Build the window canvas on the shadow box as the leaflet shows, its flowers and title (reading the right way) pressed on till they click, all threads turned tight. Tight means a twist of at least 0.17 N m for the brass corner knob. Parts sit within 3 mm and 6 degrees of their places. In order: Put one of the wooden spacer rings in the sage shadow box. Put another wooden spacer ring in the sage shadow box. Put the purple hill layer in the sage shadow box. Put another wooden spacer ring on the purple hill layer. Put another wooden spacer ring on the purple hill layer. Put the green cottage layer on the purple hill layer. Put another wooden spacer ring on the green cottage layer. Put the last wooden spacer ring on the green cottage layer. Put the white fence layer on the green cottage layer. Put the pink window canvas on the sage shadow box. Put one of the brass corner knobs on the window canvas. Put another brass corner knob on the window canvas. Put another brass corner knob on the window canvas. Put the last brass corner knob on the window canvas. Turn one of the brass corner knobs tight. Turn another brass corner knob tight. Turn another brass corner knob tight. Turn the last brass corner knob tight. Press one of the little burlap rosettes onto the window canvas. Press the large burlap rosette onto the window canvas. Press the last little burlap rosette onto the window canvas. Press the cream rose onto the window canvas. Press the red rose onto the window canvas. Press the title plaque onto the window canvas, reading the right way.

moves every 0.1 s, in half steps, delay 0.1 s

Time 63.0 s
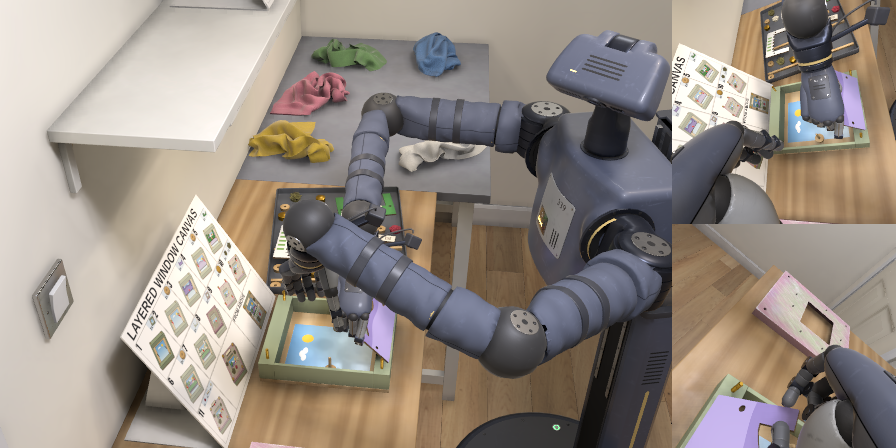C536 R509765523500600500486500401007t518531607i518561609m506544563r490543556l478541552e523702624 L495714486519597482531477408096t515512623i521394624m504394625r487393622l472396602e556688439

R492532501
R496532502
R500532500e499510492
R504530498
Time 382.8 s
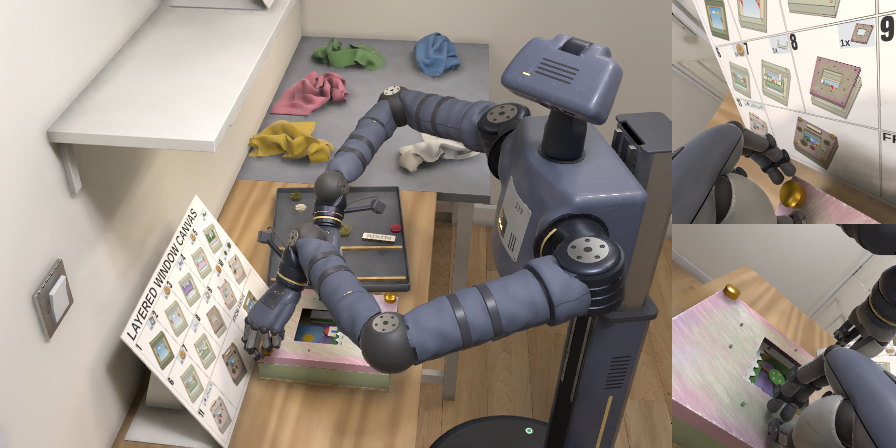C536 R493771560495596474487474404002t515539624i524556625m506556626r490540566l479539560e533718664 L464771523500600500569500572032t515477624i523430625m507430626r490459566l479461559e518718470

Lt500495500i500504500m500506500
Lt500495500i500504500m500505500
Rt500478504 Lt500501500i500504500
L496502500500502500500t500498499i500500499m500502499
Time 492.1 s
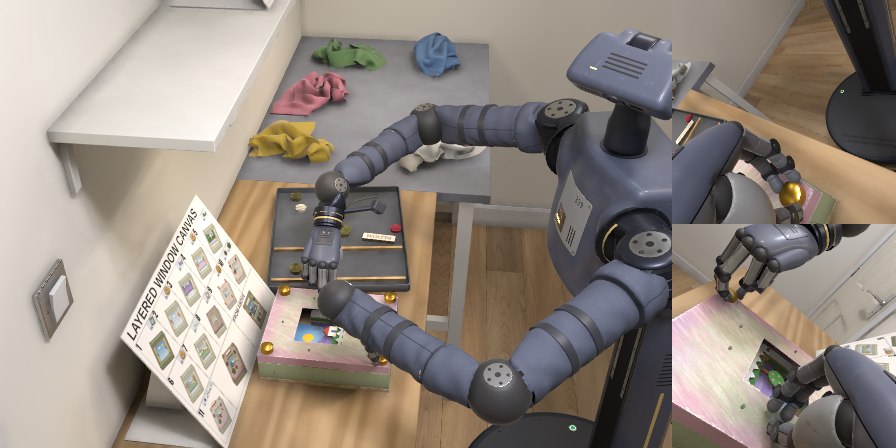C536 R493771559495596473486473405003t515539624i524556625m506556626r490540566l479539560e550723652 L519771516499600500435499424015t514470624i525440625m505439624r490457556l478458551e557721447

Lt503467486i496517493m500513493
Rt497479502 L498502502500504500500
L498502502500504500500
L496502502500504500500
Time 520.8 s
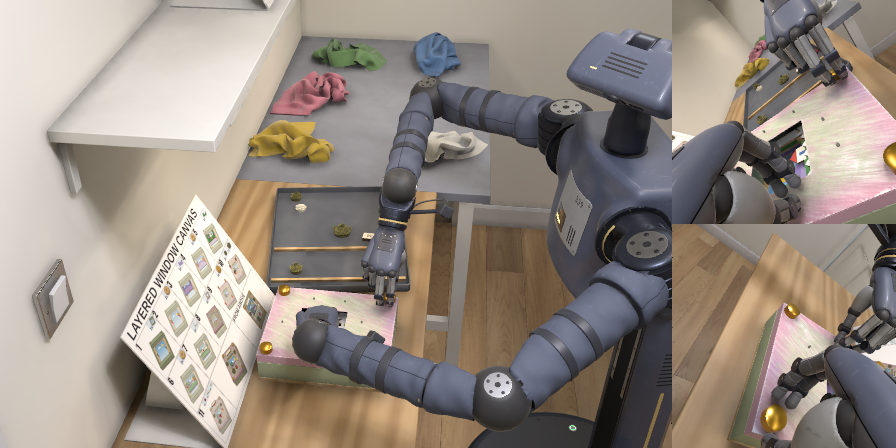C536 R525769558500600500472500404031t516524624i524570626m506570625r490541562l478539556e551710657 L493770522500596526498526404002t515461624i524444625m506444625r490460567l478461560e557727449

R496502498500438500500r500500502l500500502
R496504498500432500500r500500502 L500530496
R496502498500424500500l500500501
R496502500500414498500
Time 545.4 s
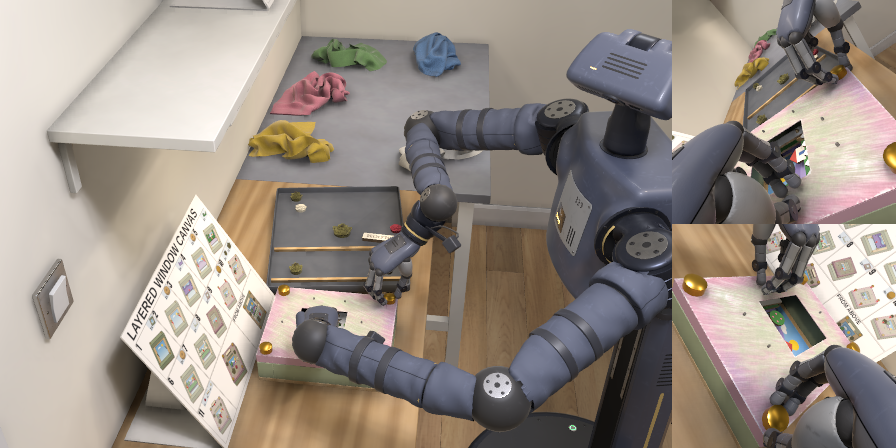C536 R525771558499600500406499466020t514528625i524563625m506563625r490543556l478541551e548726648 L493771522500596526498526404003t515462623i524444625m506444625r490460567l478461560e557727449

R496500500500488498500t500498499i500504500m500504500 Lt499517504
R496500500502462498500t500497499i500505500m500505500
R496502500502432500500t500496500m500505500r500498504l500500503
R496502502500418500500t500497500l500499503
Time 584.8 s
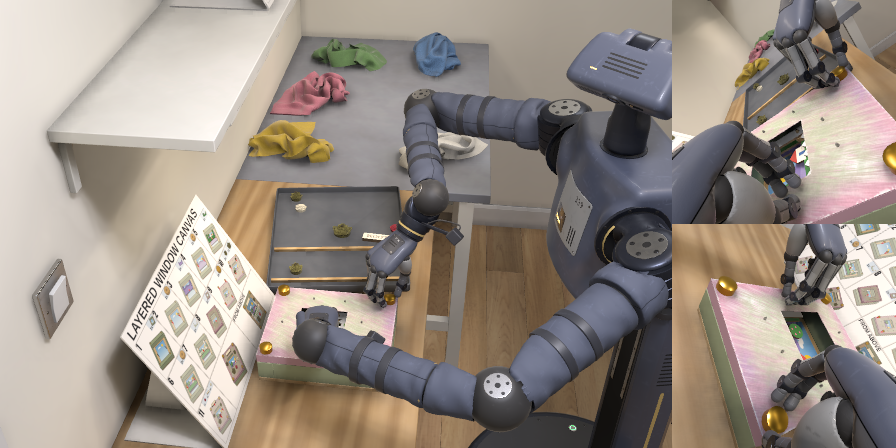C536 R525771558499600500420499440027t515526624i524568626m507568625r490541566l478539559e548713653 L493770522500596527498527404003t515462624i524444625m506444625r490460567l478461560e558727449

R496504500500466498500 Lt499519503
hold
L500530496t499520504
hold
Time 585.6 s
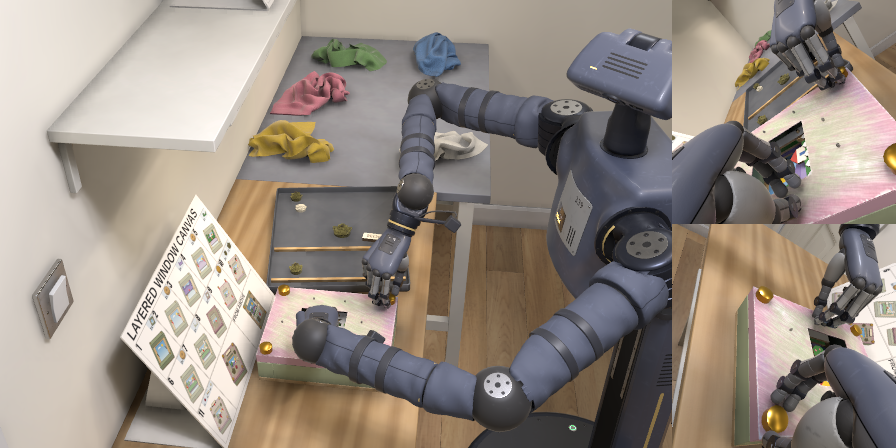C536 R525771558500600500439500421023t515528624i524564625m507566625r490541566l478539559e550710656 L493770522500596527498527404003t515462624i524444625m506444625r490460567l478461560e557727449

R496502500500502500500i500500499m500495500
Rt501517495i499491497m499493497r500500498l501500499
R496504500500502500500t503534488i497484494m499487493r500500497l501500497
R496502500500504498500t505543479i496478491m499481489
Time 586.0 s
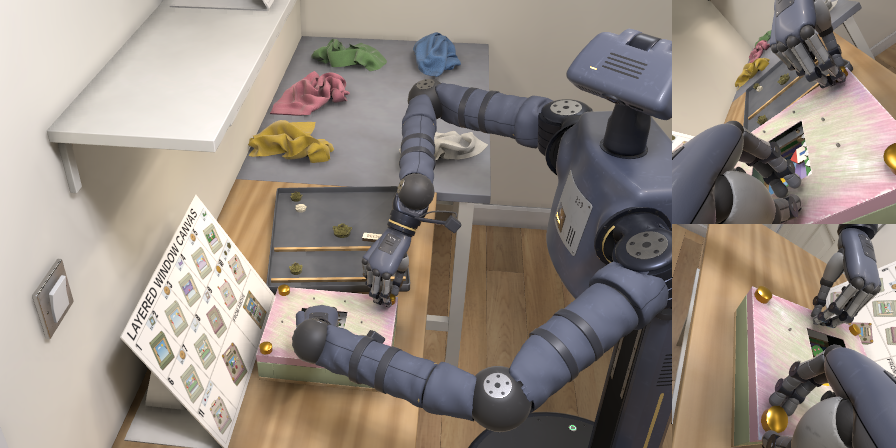C536 R524771558499600500439500421019t515528624i524562625m506562626r490541566l478539559e550710656 L493770522500596527498527404003t515461624i524444625m506444625r490460567l478461560e557727449

R496502500500506498500r500500497l501500497
R496502498500510500500i496477491r500500497
R496502498500514500500l500501498
R496502498500522500500t506540480i497479491m495482491r500500497l500500498 Lt498519502
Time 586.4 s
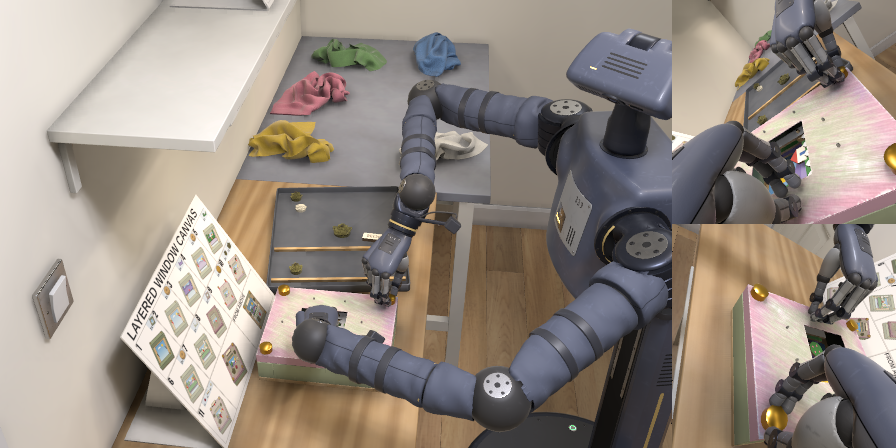C536 R524771558500600500435500424016t515530624i523562625m510562625r490540562l479539555e550711656 L493770522500596527498527404003t515462624i524444625m506444625r490460567l478461560e557727449

R496502500500526500500t506537483i498480492m495484492l500500498
R494502498500518500500t507534485i498482493m497485493r500501497l500501498
Rt508531487i498483493m501487494r500501497l500501498
Rm501488495
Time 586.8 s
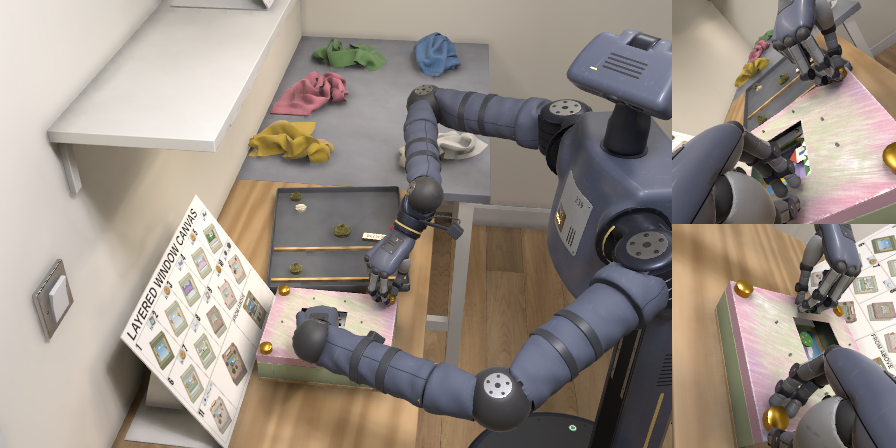C536 R525771558499600500424499435015t511531624i524561625m504561624r490540559l479540553e549713655 L493770522500596526498526404003t515462623i524444625m506444625r490460567l478461560e557727449

Rt509530488i497484494r500501498l500501499
Rt508529489i496486495m500489495 L500530494
R496502498500502500500t508528489m500490495r499501499 Lt499518503
Rm500490496r499501499 Lt499518504
R496502498500504498500t508527490
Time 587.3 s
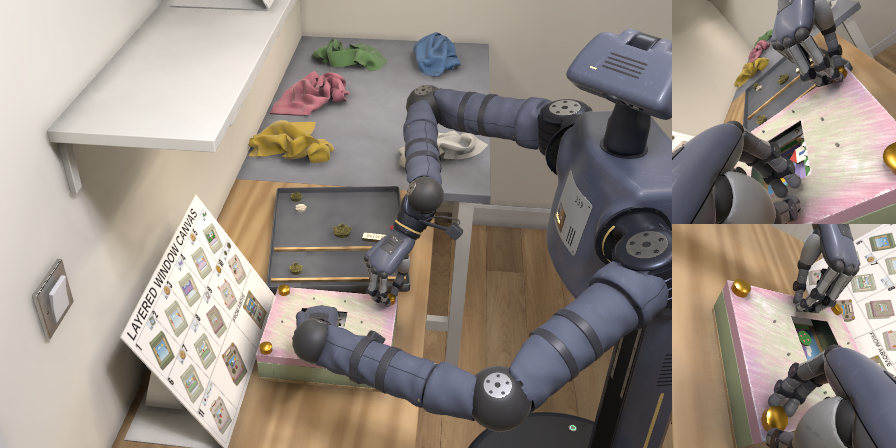C536 R525771558499600500424499436016t512530624i525561625m506561625r490542556l478541551e549713655 L493770522500596526498526404003t515462623i524444625m506444625r490460567l478461560e558727449

Rt509527489 Lt500518504
R494504498500504500500t509528489m499489495r500501500
R494502498500504500500
R496502498500504500500t510529489i497484494
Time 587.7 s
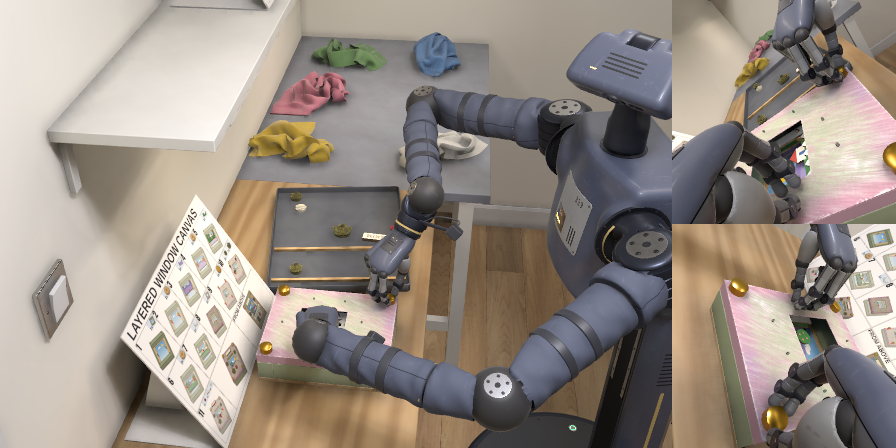C536 R525771558500600500422499437016t512531624i525561625m506561625r490543556l478542551e549713654 L493770522500596526498526404003t515462624i524444625m506444625r490460567l478461560e558727449

R494502498500504500500t510530488m500489495
R494502498500504500500
R494502498500504500500
R494502498500504500500
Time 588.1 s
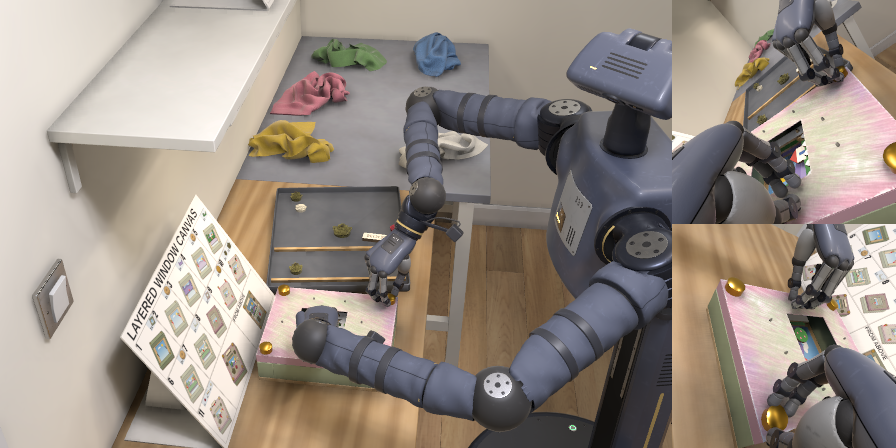C536 R525771558499600499420499439015t512531624i526561625m506561625r490543556l478542551e549714654 L493770522500596526498526404003t515462624i524444625m506444625r490460567l478461560e558727449

R496502498500504498500
R496502498500506498500t511529489 Lt500518504
Re496494496
R496502498502504500500
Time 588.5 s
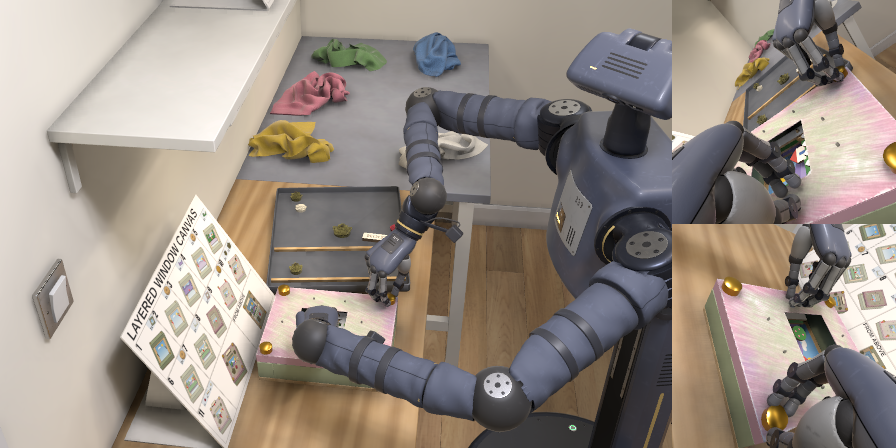C536 R525771558500600499419499442015t512531624i526561625m506561625r490543556l478542551e548714654 L493770522500596526498526404002t515461624i524444625m506444625r490460567l478461560e558727449

R494502498502504500500
R494502498500506500500t510529489m500490496
hold
R496502500500504500500 L500530498
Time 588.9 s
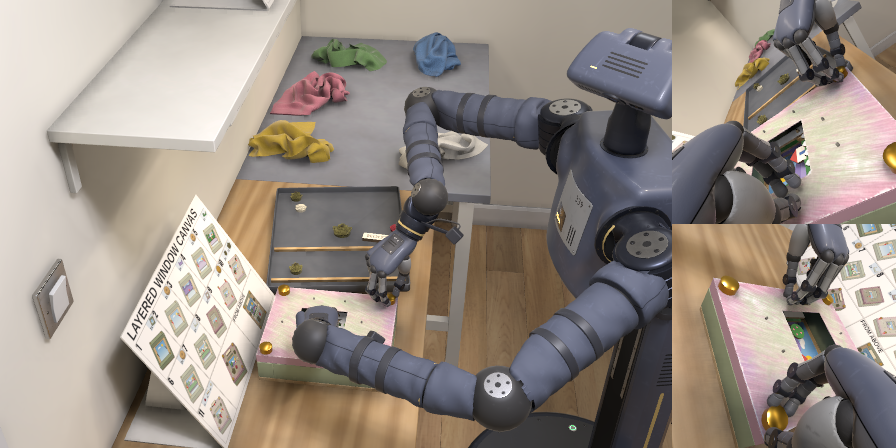C536 R525771558500600500417500444016t514530624i526560625m506561625r490543556l478542551e548713653 L493770522500596526498526404002t515461624i524444625m506444625r490460567l478461560e558727449

R496504498500504500500t510528489i495485494
R494504498t510527489m499490496 Lt499519503
Rm499491496
hold
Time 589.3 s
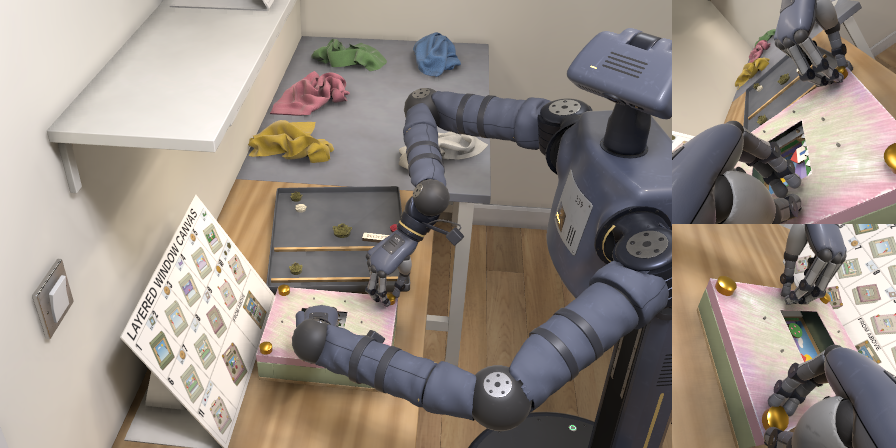C536 R525771558499600499416499446016t515530624i524561625m506562625r490543556l478542551e548714653 L493770522500596526498526404003t515462624i524444625m506444625r490460567l478461560e557727449

Rt510529488m500490496
hold
R494502500500506498500t510530487i497484493
R494502500500508498500
R494504500500506500500
R494504502502506500500t502529487i497484493m499488494 Lt499519502
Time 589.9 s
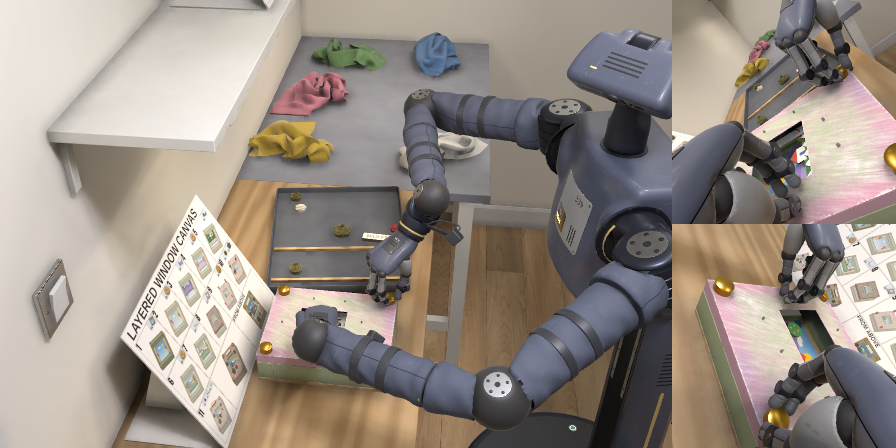C536 R525771558500600499415499448012t525534623i524559625m506562625r490543556l478542551e547714652 L493770522500596526498526404003t515461624i524444625m506444625r490460567l478461560e557727449

Rt492524489i497486495m499485493
R498502506500504498500t491512495i498487495m499487493 Lt498520503
R500502506500504500500t492512495i498485495m500487494
R502504506502504500500t493510496i498485495m500489495
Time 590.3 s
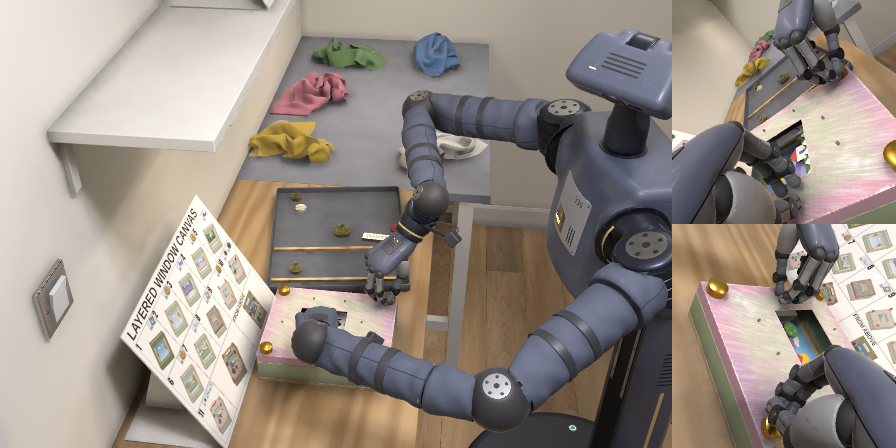C536 R524770557499600499413499451000t526552617i523558624m505556622r490543556l478542551e547714651 L493771522500596527498527404002t516461623i524444625m506444625r490460567l478461560e557727449

R504506504502504498500t492506498i498487495m500493497 L502528496t497520504
R504508502500504496500t491501501i498489497m499495499
R504508504500504498500t491496503i499491498m500497500
R504508504502504498500t490491504i499494498m500500501
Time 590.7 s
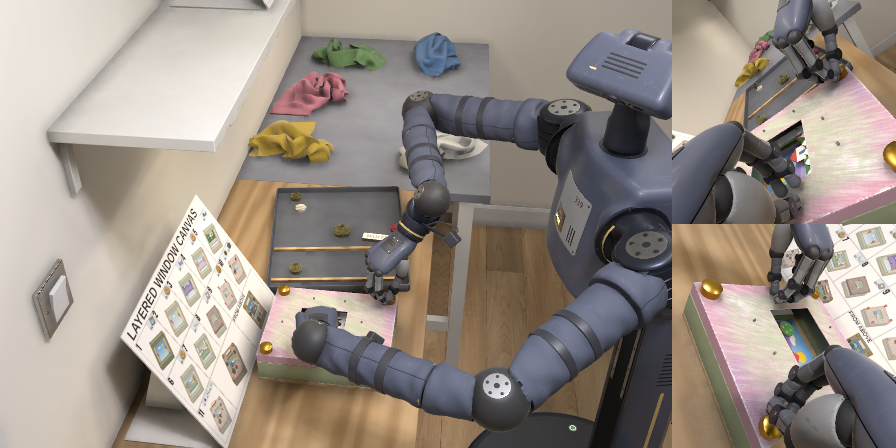C536 R523770557499600499412499453000t525552618i523558626m506555623r490543556l478542551e547714651 L493770522500596527498527404002t516461623i524444625m506444625r490460567l478461560e557727449

R504510504t490490504i500494498r500500501
Rt490489504i500495498m500501500l501500501
Rt491488505i500496499r500499502l501499502
Rt491487505r500499502
R504510504t491486506i499496499m500501501r500499503l500499503
R504504504i499496499r500499503l500499503
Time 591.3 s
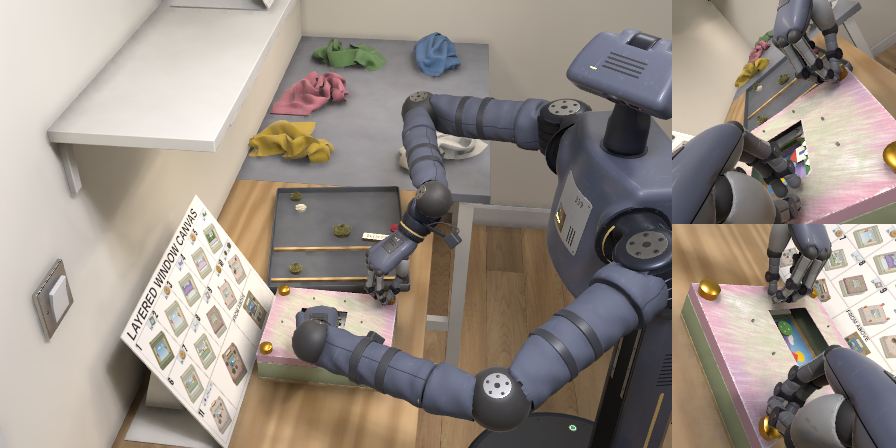C536 R524770557498600499411498455000t525551618i524559626m506557624r490542558l479541553e546715650 L493770522500596527498527404002t515461623i524444625m506444625r490460567l478461560e557727449

R504498506t491485506m500501501r500499503
R502490506t492486505i500496499r500499503l501499502
R500486506l501500502
R496490500t498494501i500503500m500501500r500500502l500500502
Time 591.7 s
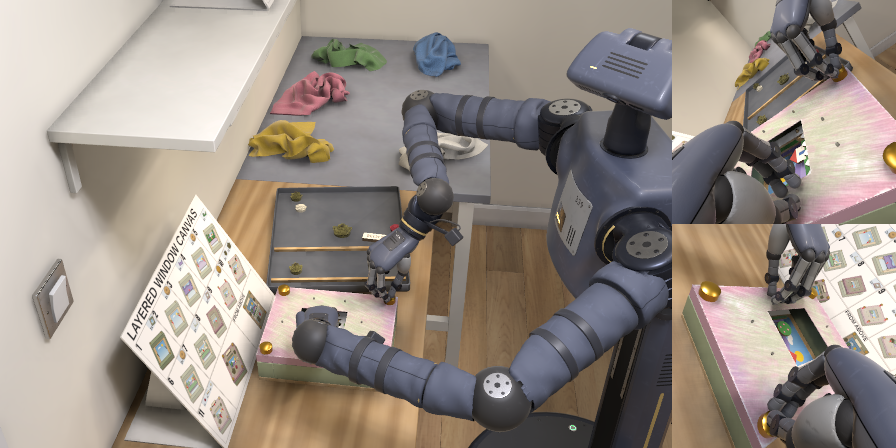C536 R525768558499600500411499455002t517541623i523556625m506559625r490541562l478539556e546714650 L493770522500596527498527404003t515462624i524444625m506444625r490460567l478461560e557727449

Ri500503500m500501500r500500502l500500502 L500530494
Rr500500502l500500502
R496502500r500500502
R496500500 L500526496
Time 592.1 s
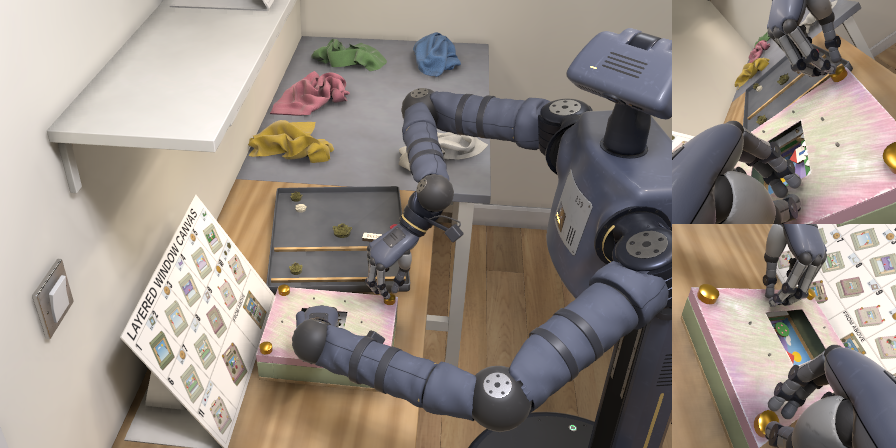C536 R524766558499600500411499455009t515535624i523558625m506559625r490541565l478539559e546713650 L493770522500596527498527404003t515462624i524444625m506444625r490460567l478461560e558727449

R496488500r500499501 L500512494
R496474500 L500494494
R498466498 L500478494e501484490
R500466498e498474502 L500468496t499510501e499478490
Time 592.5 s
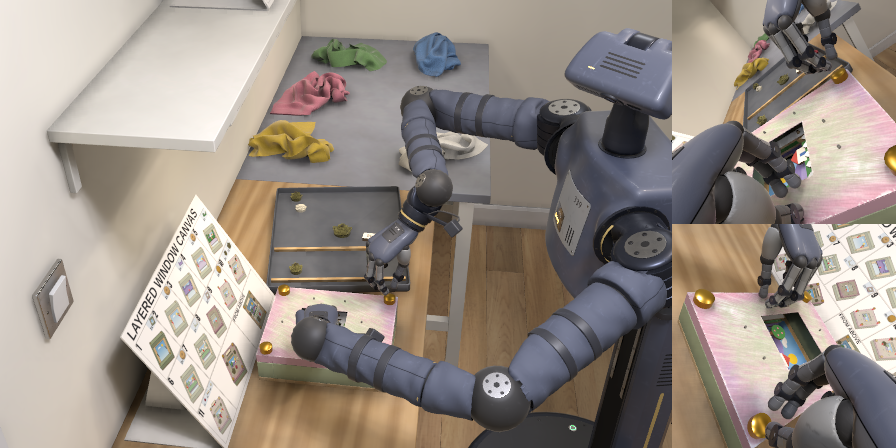C536 R524763558500600500411500455009t515535624i524558625m506559625r490540566l478539559e546711651 L493769521501597526498526403015t514474626i524444625m506444625r490460567l478461560e558727448

R502478500 L500458500t501493499
L502458502t502485498
L500474502t502485498
hold
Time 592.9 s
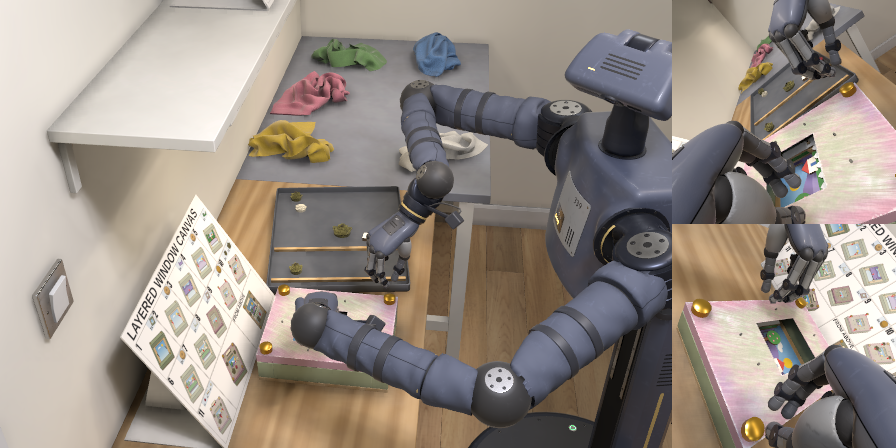C536 R524759558500600500411500454009t515535624i524558625m506559625r490540566l478539559e545708651 L493761521501597526498526403010t514469626i524444625m506444625r490460567l478461560e557722447

hold
hold
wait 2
R502500500
R504498500
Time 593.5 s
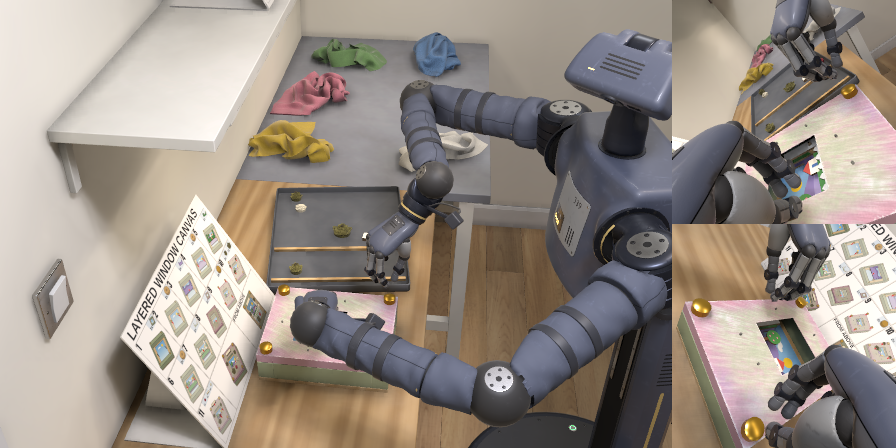C536 R524759558500600500411500455009t515535624i524558625m506559625r490540566l478539559e546708651 L493761521501597526498526403004t515463625i524444625m506444625r490460567l478461560e557722447

hold
hold
hold
B500500498
B502500487
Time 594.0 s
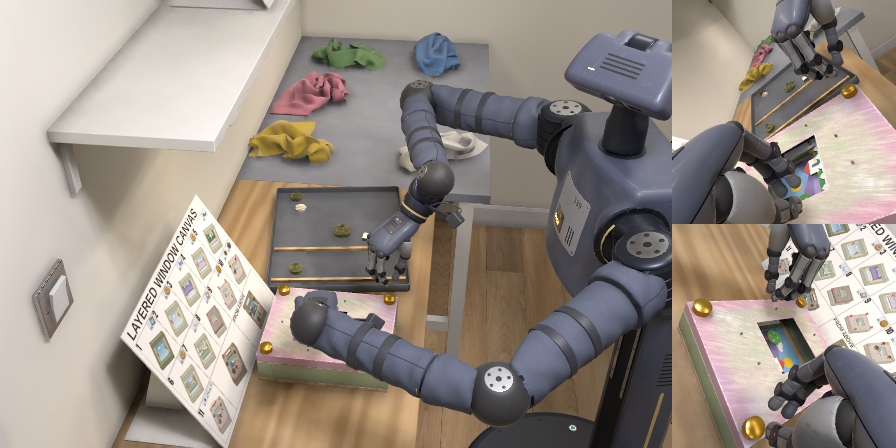C536 R525759558500600500411500455009t515535624i524558625m506559625r490540566l478539559e546708651 L493761521501597526498526403004t515463625i524444625m506444625r490460567l478461560e557722447

B504500469
R500502504 L500500506 B506500452
B507500442
L500500506 B508500441
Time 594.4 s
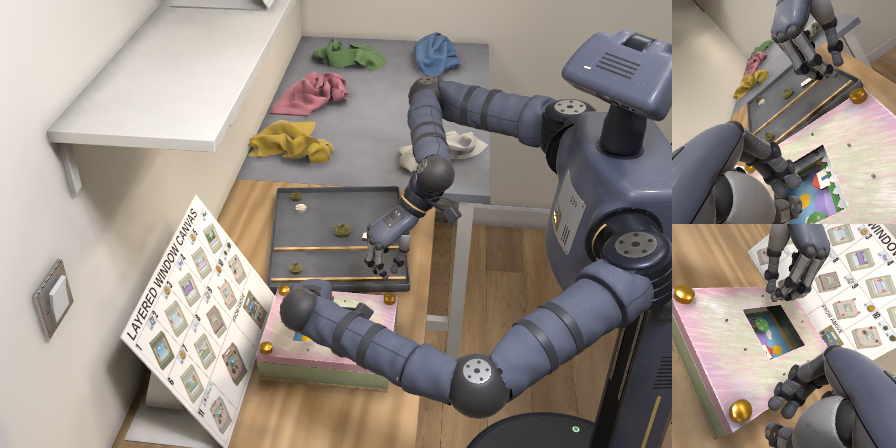C536 R524759567500600500408500462009t515535624i524558625m506559625r490540566l479539559e552708658 L490761533503596526491526404004t515463625i524444625m506444625r490460567l478461560e548722453

B507500448
B505500462
B502500482
R500498496 L500498494 B501500503
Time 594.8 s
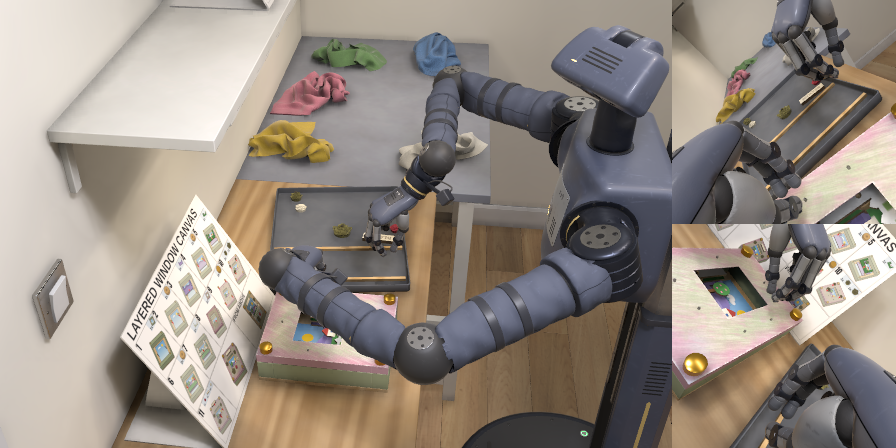C536 R525759584500600500403500476009t515535624i524558625m506559625r490540566l478539559e567708669 L486761556507597525476526406004t515463625i524444625m506444625r490460567l478461560e531722468

R500498496500500500500 B502500524
L500500494 B504500542
R498502496 L498502494 B505500556
R498502496 B506500564
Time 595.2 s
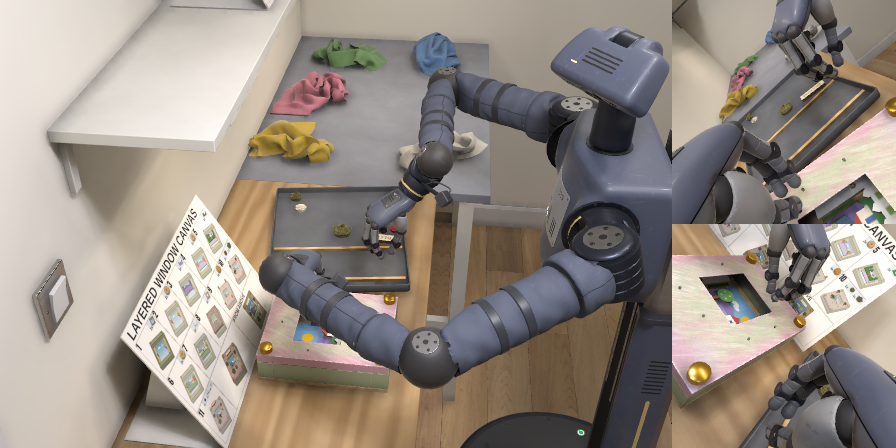C536 R523759578500600500404500471009t515535624i524558625m506559625r490540566l478539559e560708666 L485760548505597525481526405004t515463625i524444625m506444625r490460567l478461560e534722463

B507500565
B506500560
B505500549
B503500533
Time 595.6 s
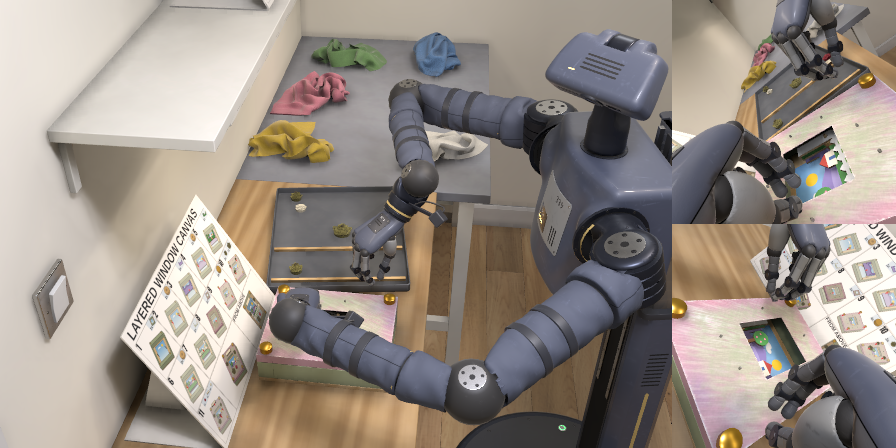C536 R517759557500600500411500454009t515535624i524558625m506559625r490540566l479539559e537708650 L485761520501597526499526403004t515463625i524444625m506444625r490460567l478461560e550722447

B502500514
R502500504 L500500506
hold
L500500502
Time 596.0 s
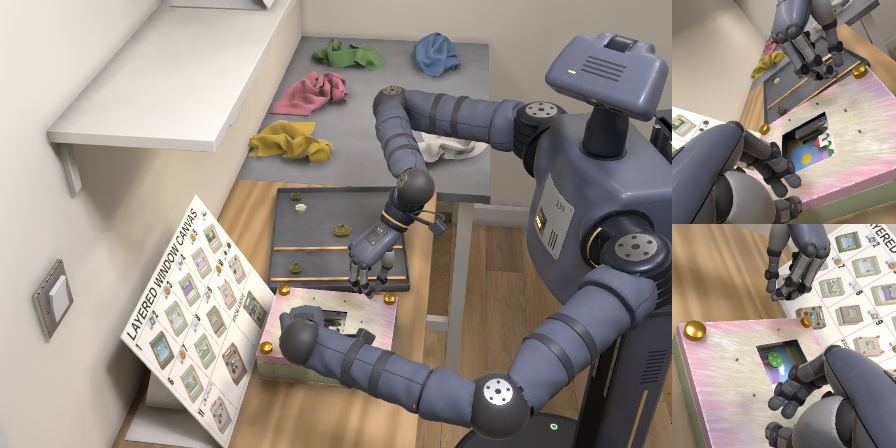C536 R516759550500600500414500449009t515535624i524558625m506559625r490540566l479539559e530708645 L487761512499597526505526404004t515463625i524444625m506444625r490460567l478461560e555722442

R500500500
hold
hold
hold
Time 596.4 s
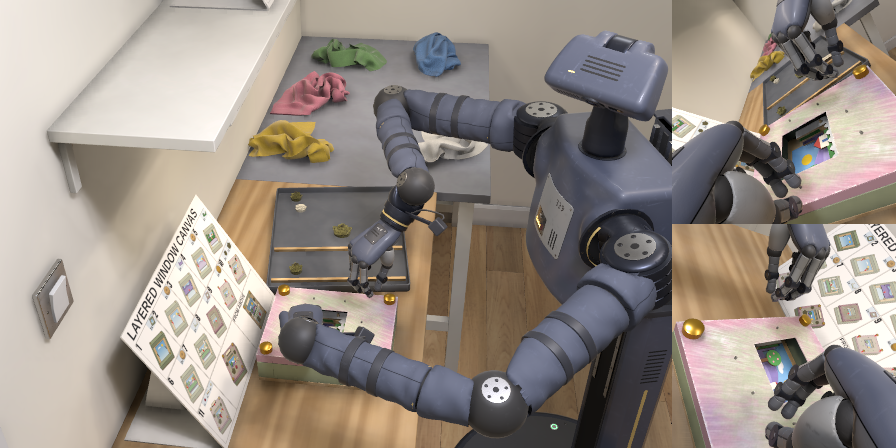C536 R515759551500600500414500449009t515535624i524558625m506559625r490540566l479539559e531708645 L487761512499597526504526404004t515463625i524444625m506444625r490460567l478461560e555722442

R493496510t500491500i500509500m500509500 L502482496496496498500
R482496523t500486500i500514500m500513500 L507462488492492495500
R462510549 L516440477486486493500
R445526572 L522428470481480489500
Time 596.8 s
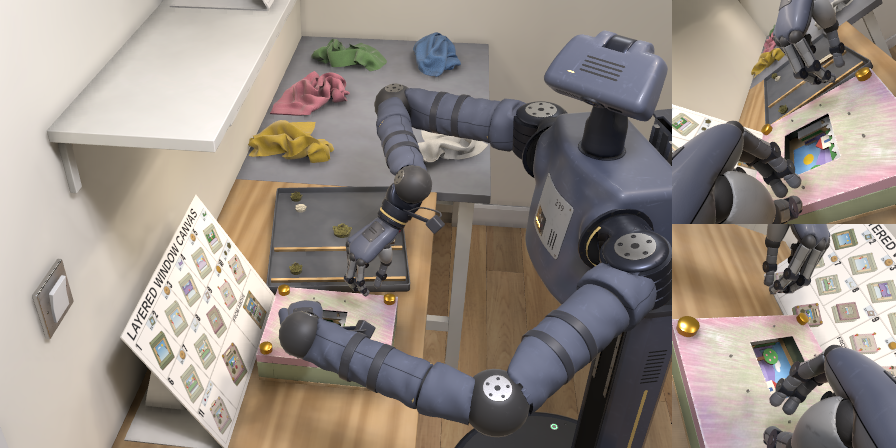C536 R514759553500600500414500449024t515528624i524566625m506567625r490540566l479539559e532708647 L487757511500597523508523403004t515463625i524444625m506444625r490460567l478461560e555719441

R431538587 L525416464477474486500
R425542595e555502564 L525410460475472482500e516424475
R423544597e550498554 L525408456477472480500e511424481
R423542597 L525410456478472478500e513430489
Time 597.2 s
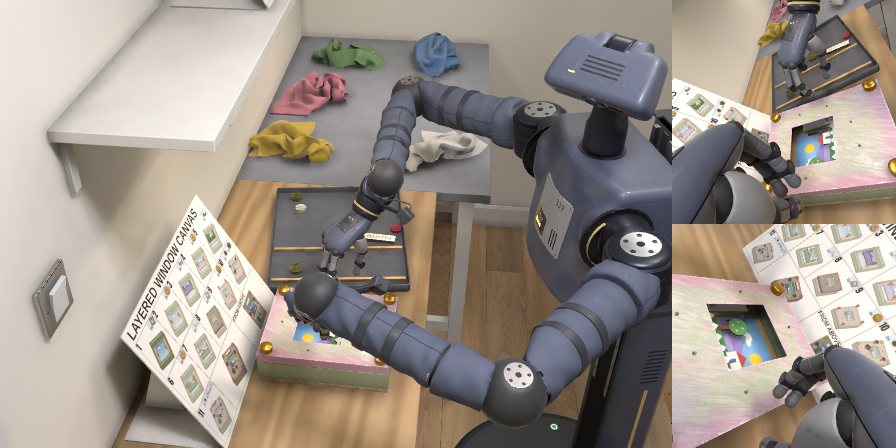C536 R500766571500600500414500449036t515521624i524572625m506572625r490540566l479539559e543709661 L492740503507599508526506404004t515463625i524444625m506444625r490460567l478461560e559706435

R425542597 L525412456480472478500e510436495
R425542597 L525410456480472476500
R429540589 L523412456482472475500
R438536578 L521416459484474477500
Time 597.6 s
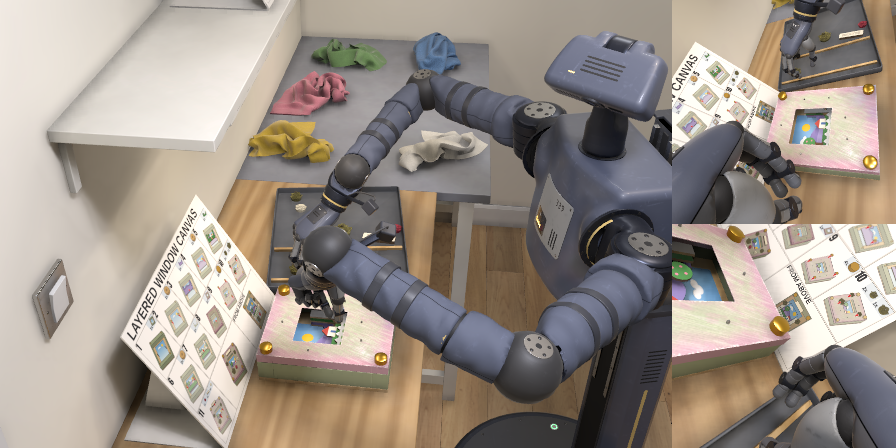C536 R484775591500600500414500449036t515521624i524572625m506572625r490540566l479539559e550709668 L498721493522597496545486412004t515463625i524444625m506444625r490460567l478461560e561692433

R456532555 L516434467487480481500
R474526532 L514454477491486485500
R489516513 L507476486495492492500
hold
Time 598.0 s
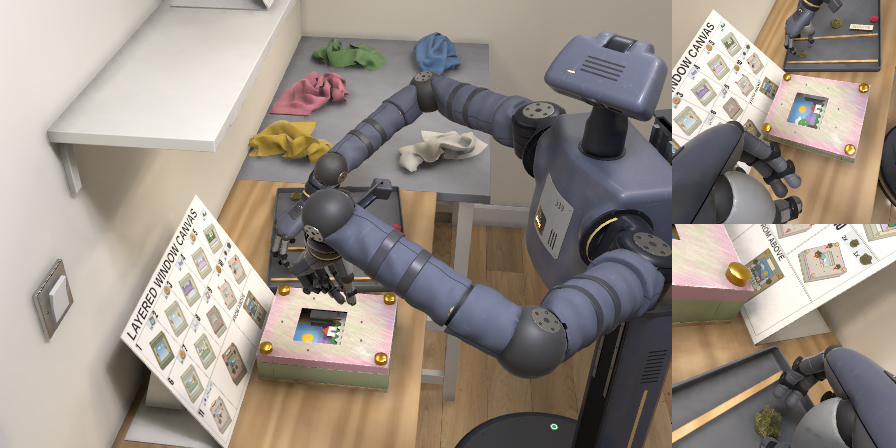C536 R474782604500600500414500449036t515521624i524572625m506572625r490540566l479539559e551711669 L503706485536593492555471422004t515463625i524444625m506444625r490460567l478461560e561684435

hold
hold
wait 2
L500500502
hold
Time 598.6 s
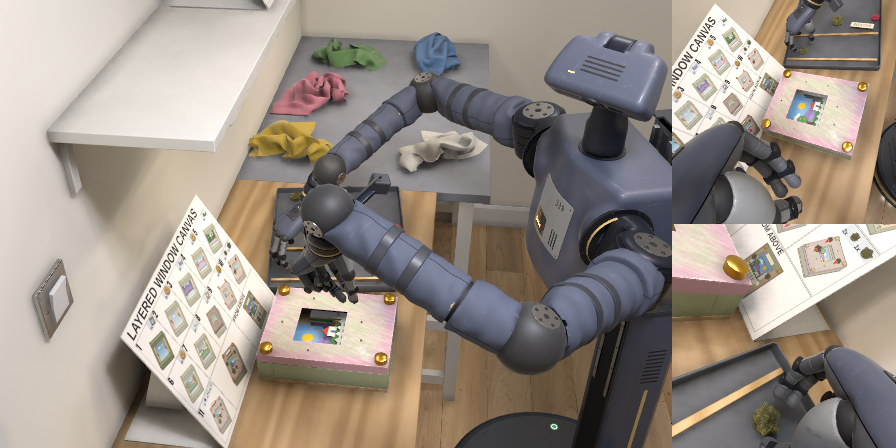C536 R474783604500600500414500449036t515521624i524572625m506572625r490540566l479539559e551711669 L503705485538592491556470423004t515463625i524444625m506444625r490460567l478461560e561683435

hold
hold
R500502496
R500506494
R502514496
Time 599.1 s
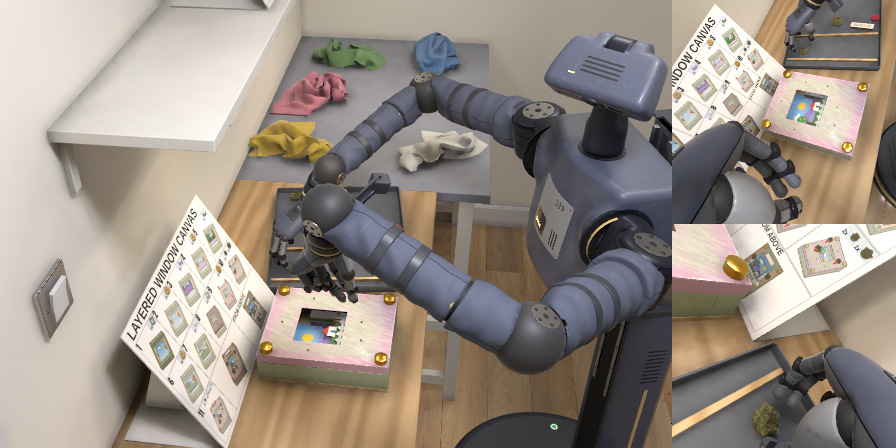C536 R474783604500600500414500449036t515521624i524572625m506572625r490540566l479539559e551712669 L503705485538592491556470423004t515463625i524444625m506444625r490460567l478461560e561683436

R502520500
R502520500 L500500500
R500512500
R500506500
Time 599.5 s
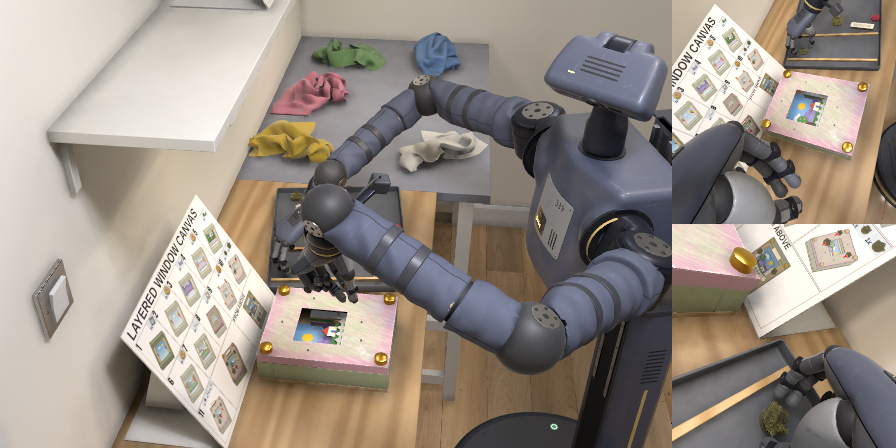C536 R474786603500600500414500449036t515521624i524572625m506572625r490540566l479539559e551713668 L503705485538592491556470423004t515463625i524444625m506444625r490460567l478461560e561683435

R500502500
R500500500
hold
Rt500504500i500496500m500496500
Rt500510500i500490500m500495500
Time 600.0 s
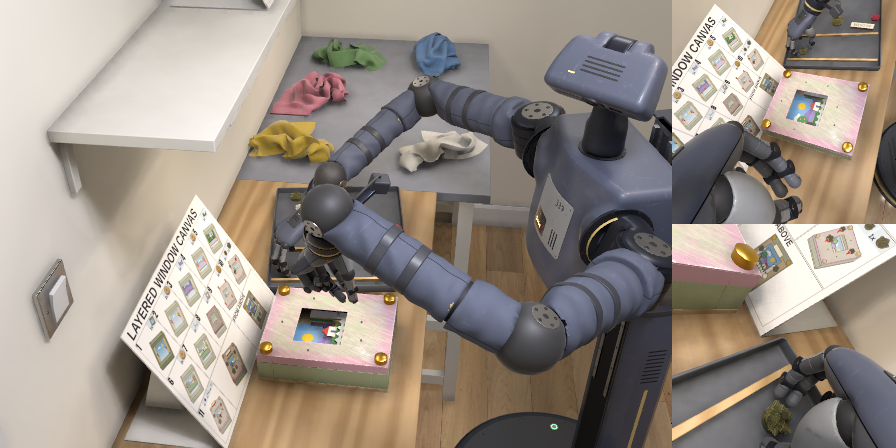C536 R474787603500600500414500449036t515521624i524572625m506572625r490540566l479539559e551713668 L503705485538592491556470423004t515463625i524444625m506444625r490460567l478461560e561683435

Ri500493500m500495500
Rt500503500i500495500m500495500
Rt500499500i500499500m500499500
Rt500504499i500497499m500498499r500500499
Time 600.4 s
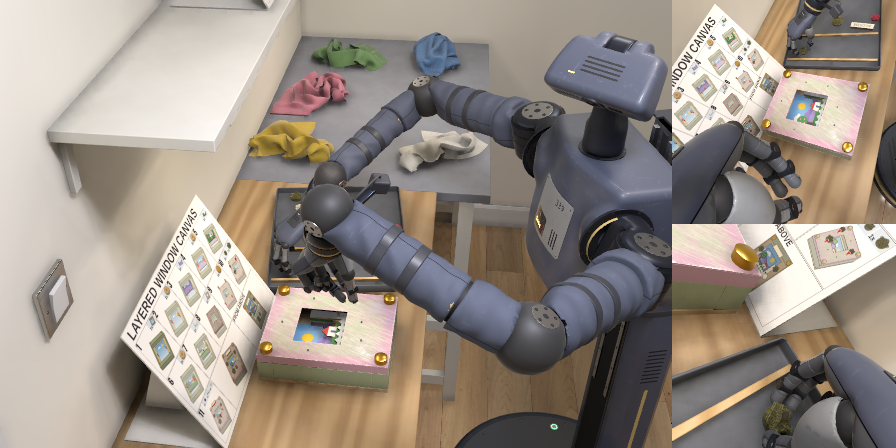C536 R474787603500600500414500449024t515527625i524565626m506567626r490540566l479539559e551713668 L503705485538592491556470423004t515463625i524444625m506444625r490460567l478461560e561683436

Rt501510498i499496499m500497499r500500497l500500497
Rt501511497m500496498l501500497
Ri499495499r500500497
Rm500495498r500500497l501501498
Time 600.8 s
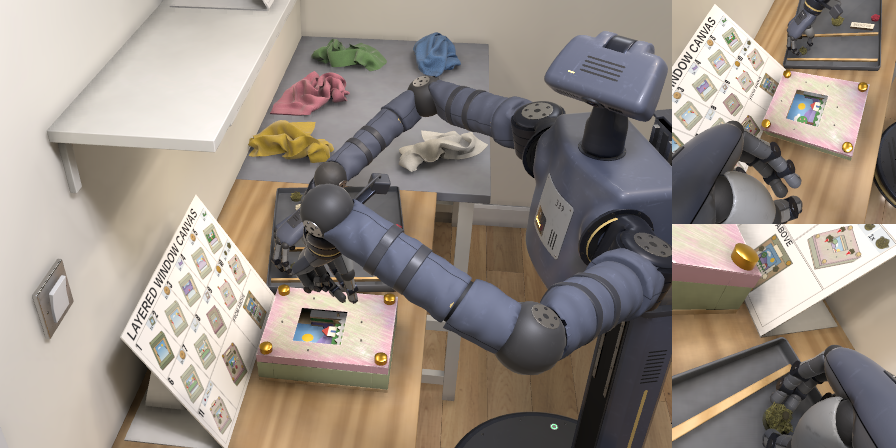C536 R474787603500600500414500449023t515528624i523565626m506567625r490540563l479539557e551713668 L503705485538592491556470423004t515463625i524444625m506444625r490460567l478461560e561683436

Ri500494498l501500498
Rr500500497l500500498
Rr500500497l500500498
R500498500
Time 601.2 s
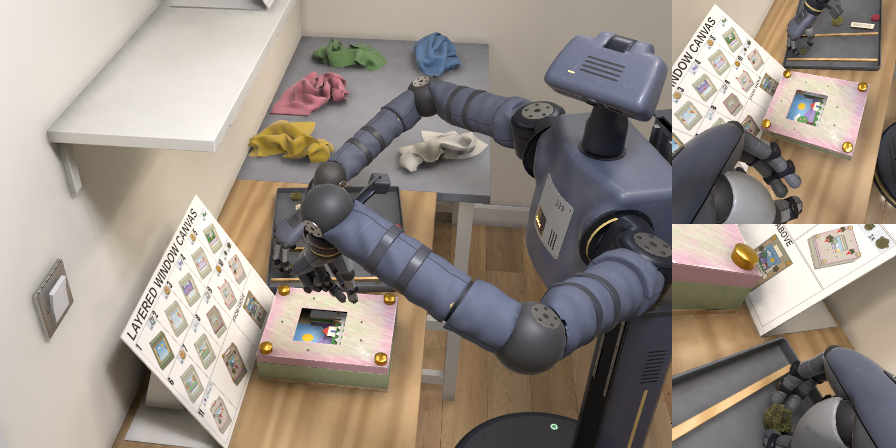C536 R474787603500600500414500449022t515528624i524564625m506566625r490540560l479540554e551713668 L503705485538592491556470423004t515463625i524444625m506444625r490460567l478461560e561683436

R500486500t501510498i499495499r500501498l500501498
R500472500
R500452500
R502434498r500501499l500501499e504472506
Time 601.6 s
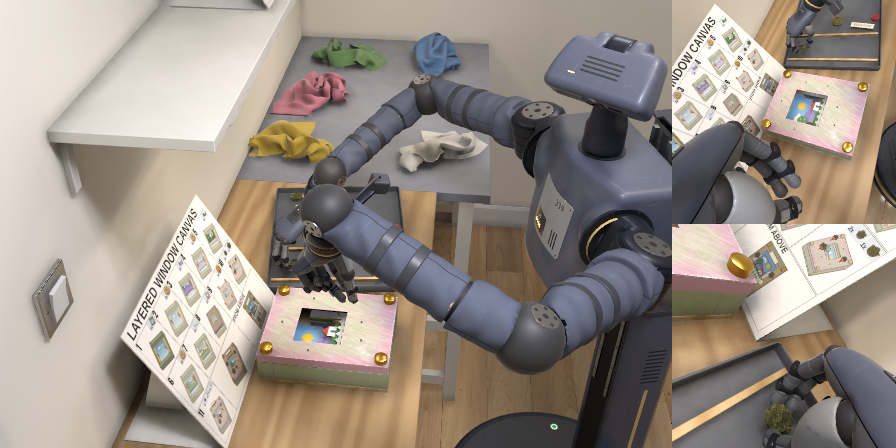C536 R474783604500600500414500449022t515528624i524564625m506566625r490540558l479541552e551712668 L503706485538592491556470423004t515463625i524444625m506444625r490460567l478461560e561683436

R503420482e498466502
R505418462
R509442428r499501499
R513472401
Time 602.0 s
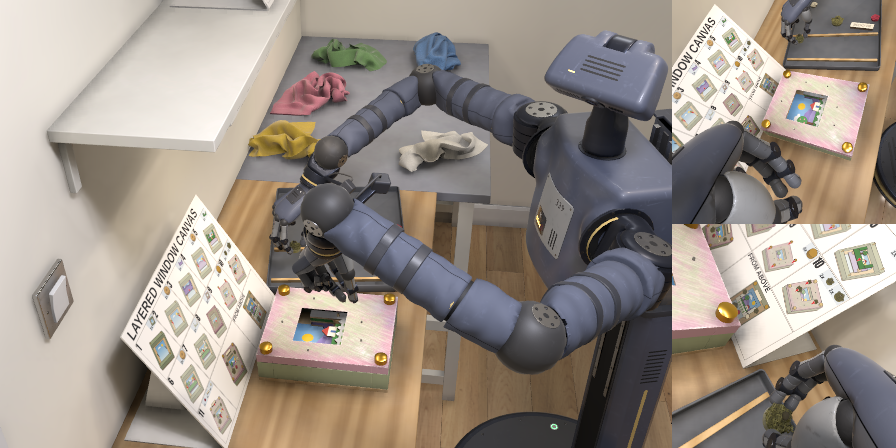C536 R475767598499600500414499449022t515528624i524564625m506566625r490541557l478542551e551707669 L503705485538592491556470423004t515463625i524444625m506444625r490460567l478461560e561683435

R515488379500502500500
R518492367r500502499e431498425
R520494361
R518492361
